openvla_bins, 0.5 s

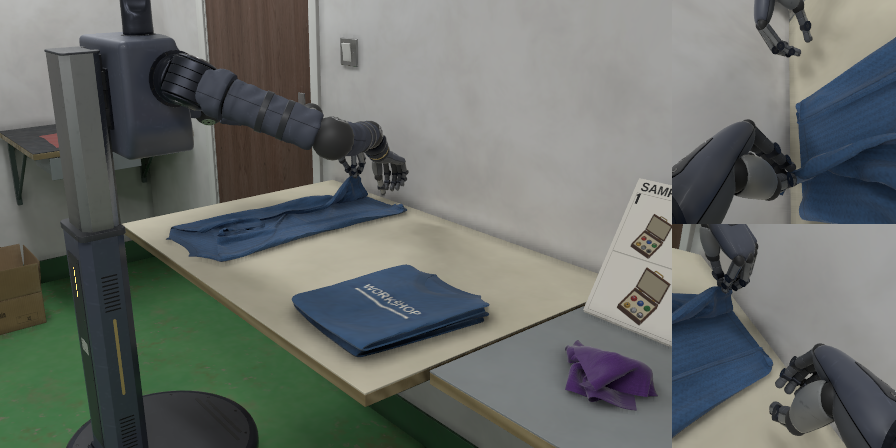R 140 -101 2090, 9 90 43, 49 -42 77, 18, tips 15 30 124, 21 63 125, 4 63 125, -13 64 122, -27 65 109. L 56 -157 2308, 27 84 47, -83 -5 56, 0, tips 15 -37 126, 21 -51 126, 4 -51 126, -13 -47 122, -28 -49 110. Base. Camera 1489, -2 -95 -32

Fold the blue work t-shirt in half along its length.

128 128 128 128 128 128 48 128 128 128 128 128 128 128 128 128 128 128 128 128 128 128 133 133 122 129 129 126 0 128 128 128 128 128 128 128 128 128 128 128 128 128 128 128 128 128 128
